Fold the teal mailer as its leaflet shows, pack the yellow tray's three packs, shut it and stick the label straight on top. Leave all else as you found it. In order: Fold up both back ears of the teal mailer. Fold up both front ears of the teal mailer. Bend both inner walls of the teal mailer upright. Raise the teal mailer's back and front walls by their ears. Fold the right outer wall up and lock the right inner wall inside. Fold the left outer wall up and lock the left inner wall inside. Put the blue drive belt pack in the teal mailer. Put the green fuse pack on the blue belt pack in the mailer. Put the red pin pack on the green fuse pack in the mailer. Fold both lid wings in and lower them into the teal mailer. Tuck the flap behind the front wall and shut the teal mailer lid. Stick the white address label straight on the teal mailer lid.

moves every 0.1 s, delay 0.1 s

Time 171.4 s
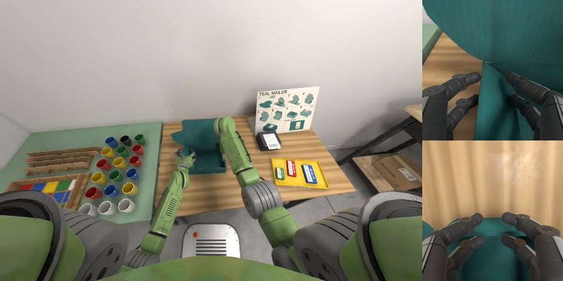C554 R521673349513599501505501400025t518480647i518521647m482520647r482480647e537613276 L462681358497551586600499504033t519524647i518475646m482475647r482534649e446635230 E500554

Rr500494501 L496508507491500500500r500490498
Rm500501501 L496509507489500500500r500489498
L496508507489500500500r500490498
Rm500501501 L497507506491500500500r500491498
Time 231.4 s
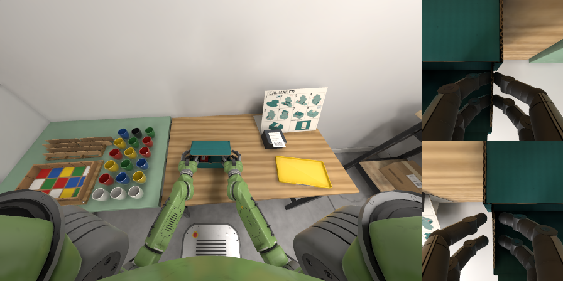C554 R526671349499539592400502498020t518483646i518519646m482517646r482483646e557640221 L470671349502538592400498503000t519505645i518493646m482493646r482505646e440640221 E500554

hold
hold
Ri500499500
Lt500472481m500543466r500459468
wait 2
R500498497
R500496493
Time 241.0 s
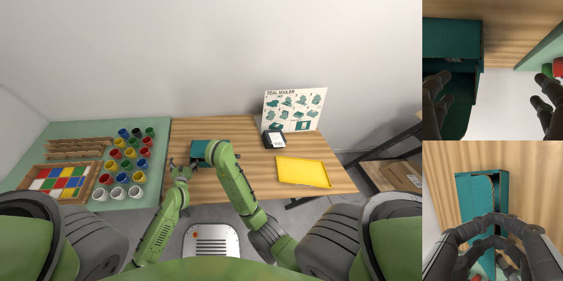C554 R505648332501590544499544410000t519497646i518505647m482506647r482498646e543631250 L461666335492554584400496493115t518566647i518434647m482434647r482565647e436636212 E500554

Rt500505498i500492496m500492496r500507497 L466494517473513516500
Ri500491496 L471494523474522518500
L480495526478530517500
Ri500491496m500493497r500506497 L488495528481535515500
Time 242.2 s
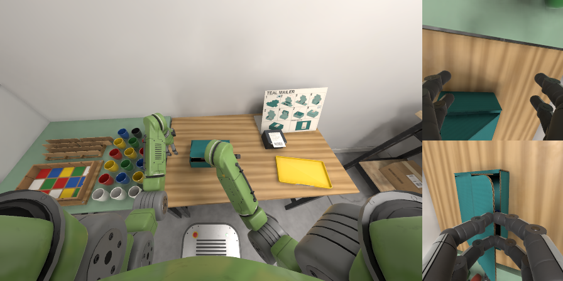C554 R505648331501590544499544410000t519495646i518507647m482506645r482498645e543631249 L443664365501596527489473596115t518566647i518434647m482434647r482565647e447628275 E500554

Rt500503498i500495498m500501499r500499499 L507505535499543510500
R501499499r500499500 L509506535499543510500
Rt500503498i500494497m500495497r500505497 L513508533500543510500
Rt500504499m500494498r500506498 L521509529501543510500
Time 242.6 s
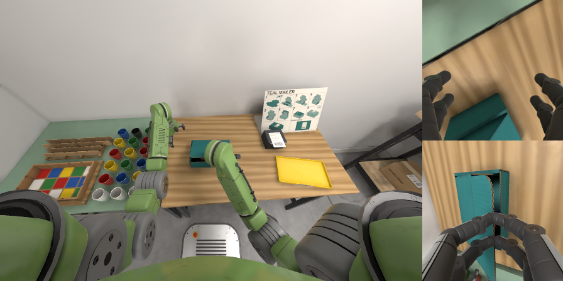C554 R505648331501590544499544410000t519497645i518504646m482508645r482496645e543631249 L446667380503598522551480584115t518566647i518434647m482434647r482565647e447620290 E500554

Rm500493498r500507498 L534511523502543511500
Rm500492498 L545513516504542512500
Rt500505498i500493497r500508497 L553514509504538511500
Rm500491497 L557514504503532509500
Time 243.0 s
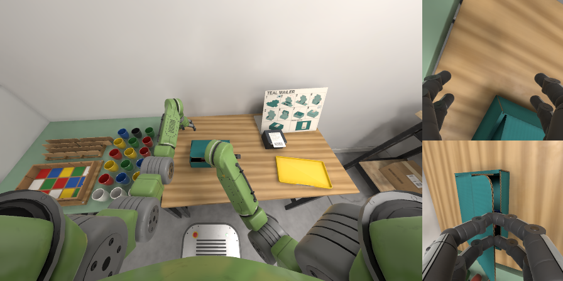C555 R506648331501590544499544410000t519496646i518505645m482508646r482496645e543631248 L459671390501598522592491537115t518566647i518434647m482434647r482565647e453614300 E500554

Rr500509497 L560512496502522505500
L558510490502513503500
Rm500491497 L545507490501507501500
L530505492500505501500
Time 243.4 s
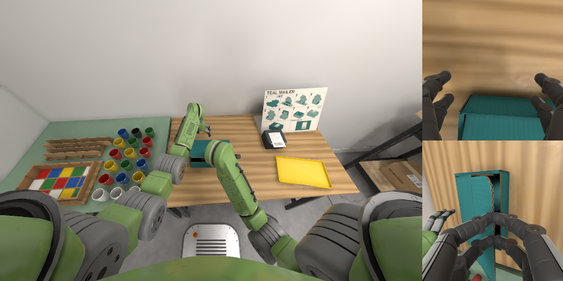C555 R505648331501590544499544410000t519496646i518505645m482508646r482496646e543631248 L483676390500597524600500504115t518566647i518434647m482434647r482565647e464614300 E500554

Rr500509496 L515502495
Ri500492497m500490496r500510496
hold
hold
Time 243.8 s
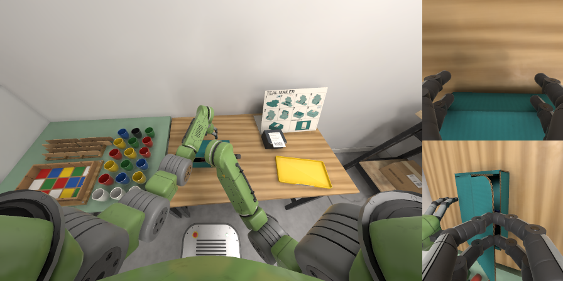C554 R505648331500590544499544410000t519495646i518506646m482508647r482496646e543631249 L491678388499597524600501499115t518566647i518434647m482434647r482565647e468614299 E500554

hold
L500500498
R500501500502500500500 L499500497
R500501500503499500500 L499501495501499499500
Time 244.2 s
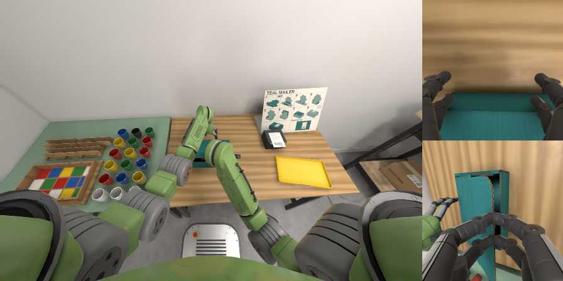C554 R505648331500590545499545410000t519497646i518504646m482508647r482496646e543631249 L491678388500597524600501499115t518566647i518434647m482434647r482565647e467614299 E500554

R500502500505499500500 L499502495
R500505499511500500500t500505498 L499502495
R500507497517500499500
R501509495522500499500 L500501497m500500499
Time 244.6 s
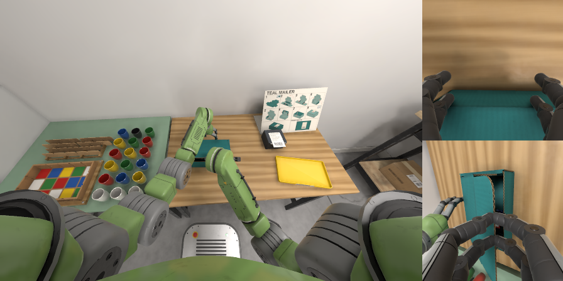C554 R506649332500584555499555416000t519497646i518505646m482506646r482498646e545633245 L491679387500597525600500500115t518566647i518434647m482434647r482565647e467616297 E500554

R501511495526500500500 L500501497
R501512496528500500500
R500513496528500500500t500507497i500489496m500489496r500510495
R500516497526499500500t500508496i500488495m500488495r500511494
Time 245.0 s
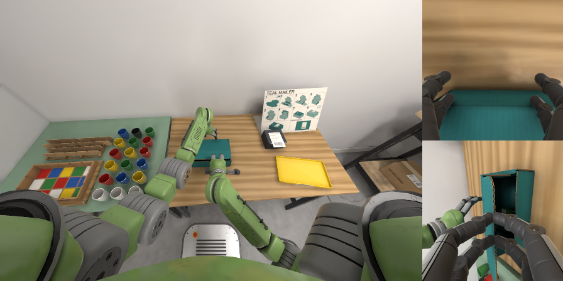C554 R506652330501558581500581442000t519495647i518506646m482507646r482496647e559637232 L490678387500597526600500501115t518566647i518434647m482435646r482565647e467616298 E500554

R500519498525499500500t500510495i500487494m500487495r500513493 Lr500501499
R499520499522500500500i500486493m500486494r500515492
R498520501519500500500i500488495m500489496r500515494
R499518503514500500500t500506497i500493497m500494498r500511496
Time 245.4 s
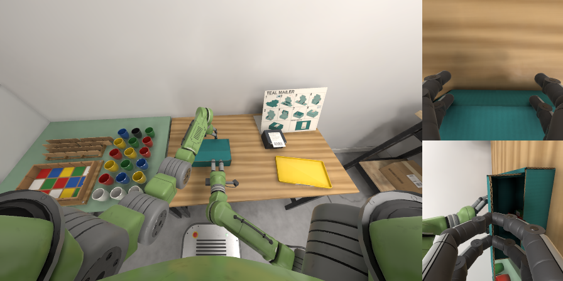C554 R506659329501526597500597474000t519495647i518505646m482504645r482495647e571638228 L490678388500597526600500501115t518566647i518434647m482434646r482564647e467616298 E500554

R499517505510499500500 Lr500503499
R499516507506500500500m500493498 L500500495497501499500
R499515507504500500500 L500498495496501499500r500503499
R499514508 L500495495495501500500
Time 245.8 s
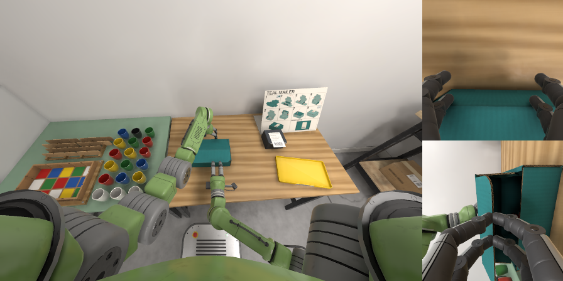C554 R506664330500516599500599484000t519496646i518505646m482504645r482497647e570639228 L490678387500597524600499501116t518566647i518434647m482434646r482564647e467615298 E500554

R500514509 L500493495494501500500r500504499
R500512510498501499500 L500493494493501500500
R500510511495501499500t500505498 L500494493493501500500m500501501
R500508511492500500500 L499495491494501500500
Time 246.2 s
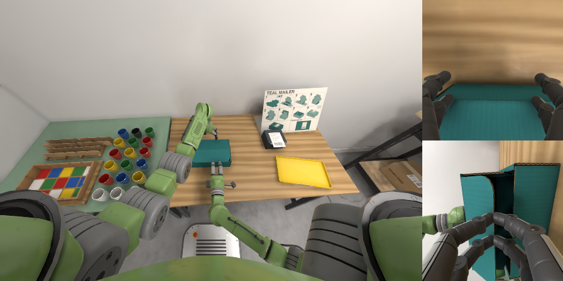C554 R506670334500517599500599483000t519496646i518506646m482506647r482497647e567640229 L491676386500599516600500501116t518566647i518434647m482434646r482567646e467612301 E500554

R500506511490500500500i500491496r500508496 L499493491495500500500r500501500
R500505510488501500500t500507497i500489495m500490495r500510495 L499494490497500500500r500499500
R499503509487501500500t500508496i500487494m500489494r500511494 L500494490r500498501
R499502508489500500500t500509496i500486494m500487494r500513494 L500495491r500497501
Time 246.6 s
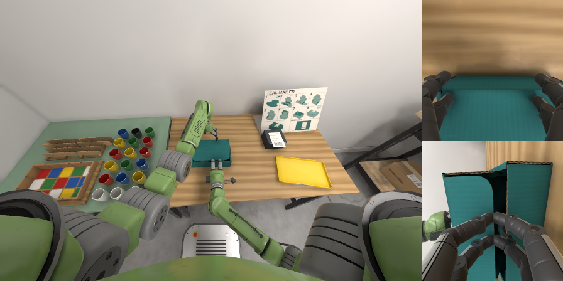C554 R506673338500531595500595469000t519496647i518507647m482507647r482495647e563640229 L490673382500599511600500500115t518566647i518434647m482435647r482568646e467610302 E500554

R500501506492500500500t500504499i500494498m500494498r500506498 L500497493r500497501
R500501503495500500500t500503499m500495498r500505498 Lm500500499
L499500498r500497501
Rt500502498i500495498m500496498r500504498
